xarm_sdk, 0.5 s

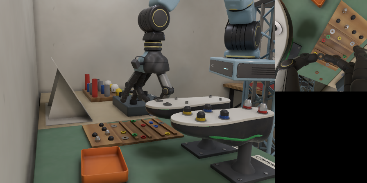R 498 370 133, 0 0 -100, 77 -64 0, 17, tips 0 -22 158, 30 106 170, 0 18 161, -30 108 170. Camera 527 1162 316, 2 -98 -18, -100 -3 1
arm.set_servo_cartesian([498.2, 369.6, 133.0, -180.0, -0.1, 50.0])
arm.set_gripper_position(95)
arm.move_thumb(0.0, -22.0, 158.0)
arm.move_index(30.3, 106.3, 170.2)
arm.move_middle(0.0, 18.4, 160.5)
arm.move_ring(-30.3, 107.8, 169.7)

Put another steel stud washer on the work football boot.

arm.set_servo_cartesian([446.3, 437.8, 201.6, -179.9, 0.3, 50.1])
arm.set_gripper_position(12)
arm.move_thumb(0.0, -20.0, 157.1)
arm.move_index(30.3, 105.1, 170.9)
arm.move_middle(0.0, 13.6, 158.5)
arm.move_ring(-30.3, 105.2, 171.0)
